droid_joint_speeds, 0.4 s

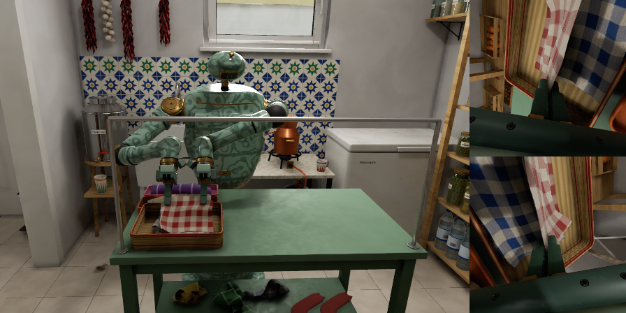R joints 54 42 -50 118 68 -108 -1, 548 -208 93, 60 0 -80, 80 1 60, 4. L joints 107 -6 -113 85 85 -82 35, 551 -81 97, 60 0 -80, -80 0 -60, 3. Torso joints 298. Base. Camera 1607 -30 596, -95 5 -30, 5 100 2

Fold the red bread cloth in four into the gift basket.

[0.04, -0.04, -0.04, -0.15, 0.36, -0.15, 0.03, 0.96, -0.12, 0.01, 0.07, -0.13, 0.26, 0.03, -0.26, 0.97, 0.000, 0.000, 0.000, 0.000]
